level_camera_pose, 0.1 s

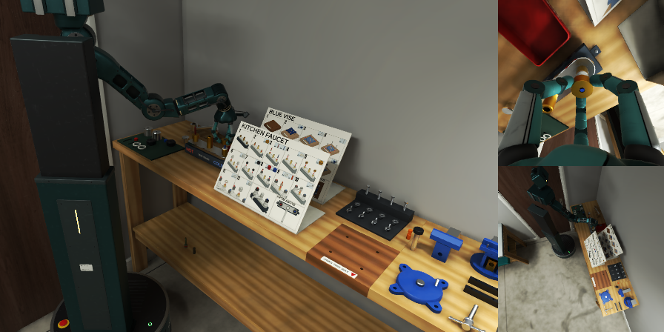R -74 659 1543, 0 100 0, -39 0 -92, 29, tips 0 -22 151, 21 12 152, -20 11 152. Base. Camera 791, 2 45 89, 100 -5 0
R482665636500600500461500408029t500500500i500500500m500500500 B500500500

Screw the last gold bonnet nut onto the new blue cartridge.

R482669636500600500461500408015t500519491i473485484m527488484
